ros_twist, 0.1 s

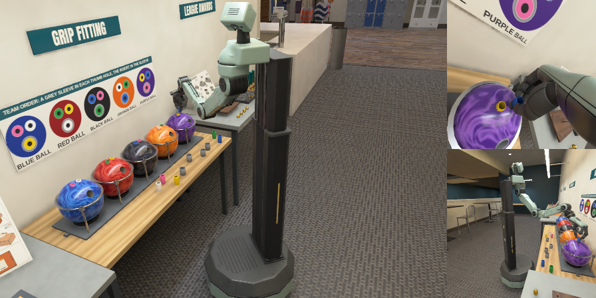R 236 -779 265, -8 -9 -99, 22 -97 7, 15, tips 20 39 149, 31 74 150, 8 72 150, -13 51 68. Base. Camera 552 1426 1100, -24 -85 -48, -96 29 -4

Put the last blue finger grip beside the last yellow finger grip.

twist: {linear: {x: 0.000, y: 0.001, z: -0.020}, angular: {x: 0.02, y: -0.09, z: 0.00}}
gripper: {position: 0.001}
thumb: {thumb_x: 0.000, thumb_y: 0.000, thumb_z: 0.000}
index: {index_x: 0.000, index_y: 0.000, index_z: 0.000}
middle: {middle_x: 0.000, middle_y: 0.000, middle_z: 0.000}
ring: {ring_x: 0.000, ring_y: 0.000, ring_z: 0.000}
cmd_vel: {linear: {x: 0.000, y: 0.000}, angular: {z: 0.00}}
